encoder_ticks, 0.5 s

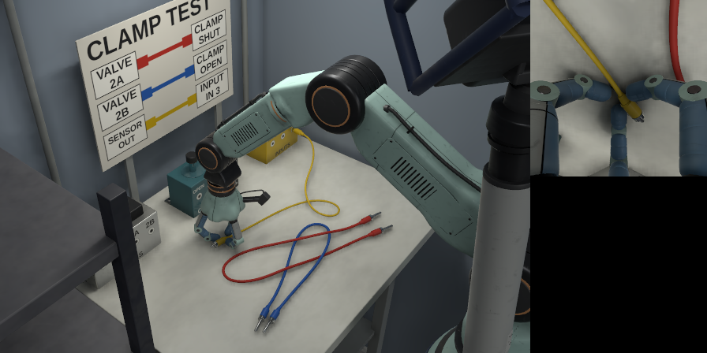R joints -8 46 82 -2 45 -101, 562 78 -1, 0 -1 -100, -34 94 0, 18, tips 0 -17 132, 15 8 132, -15 9 132. Torso joints 274. Base. Camera -191 727 954, 55 -57 -62, -72 -70 0
1960,2569,2978,2026,2557,897,18,0,-17,132,15,8,132,-15,9,132,274,0,0,2048

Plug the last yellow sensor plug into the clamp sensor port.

1961,2571,2977,2026,2557,897,14,0,-9,133,15,9,133,-16,8,133,273,0,0,2048
